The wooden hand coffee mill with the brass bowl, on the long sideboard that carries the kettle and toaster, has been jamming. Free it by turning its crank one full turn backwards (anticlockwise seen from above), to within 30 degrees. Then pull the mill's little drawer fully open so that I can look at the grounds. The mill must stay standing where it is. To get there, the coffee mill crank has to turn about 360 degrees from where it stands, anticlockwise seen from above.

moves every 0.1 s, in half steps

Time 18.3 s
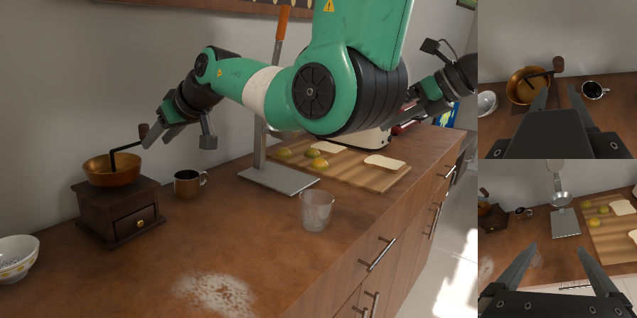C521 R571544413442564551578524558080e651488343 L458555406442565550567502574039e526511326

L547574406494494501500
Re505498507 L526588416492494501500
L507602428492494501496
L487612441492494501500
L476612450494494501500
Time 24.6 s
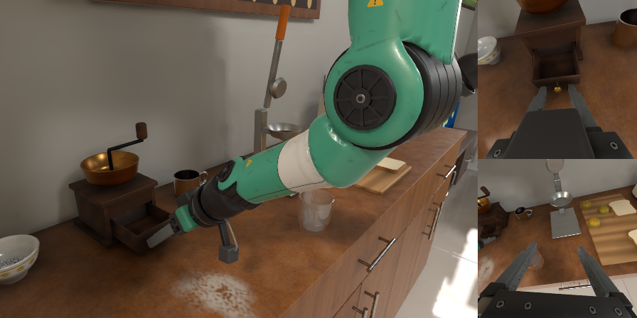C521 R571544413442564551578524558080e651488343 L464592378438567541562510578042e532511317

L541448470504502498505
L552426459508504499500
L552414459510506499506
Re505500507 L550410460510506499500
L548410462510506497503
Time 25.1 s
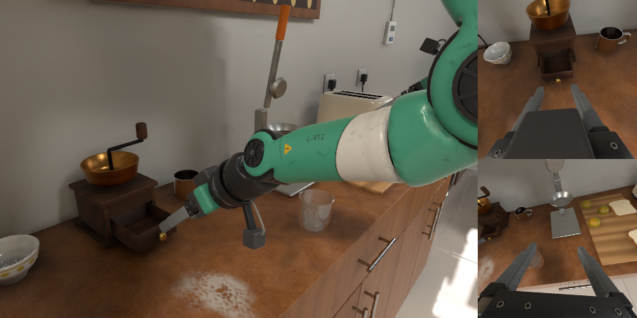C521 R571544413442564551578524558080e651488343 L475575370441566546565504576056e546506302

L541420468510504497500
L533434473510504499500
L520460484
hold
hold
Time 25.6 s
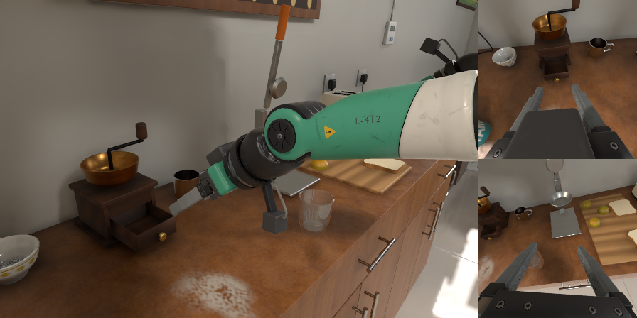C521 R572544413442564551578524558080e651488343 L481565365443564551566500575056e557499296

L500498502
hold
hold
hold
hold
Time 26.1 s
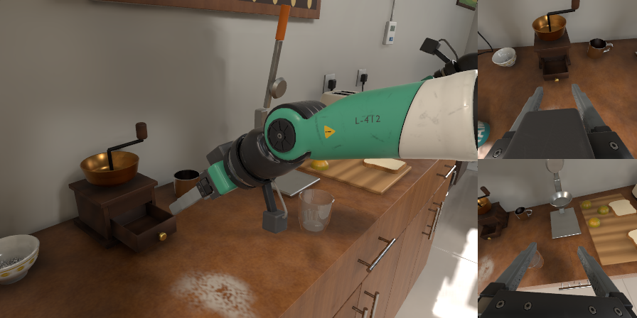C521 R572544413442564551578524558080e651488343 L481565365442564551566500575056e557499296

hold
hold
hold
hold
hold
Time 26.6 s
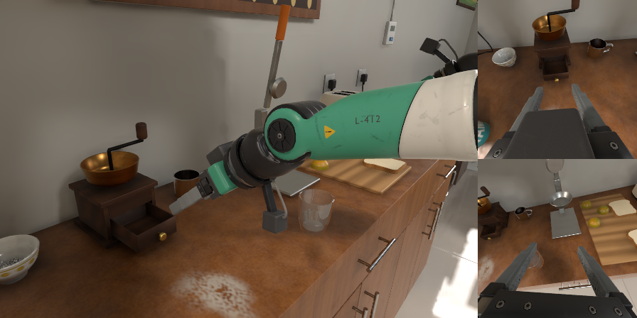C521 R572544413442564551578524558080e651488343 L481565365442564551566500575056e557499296

done
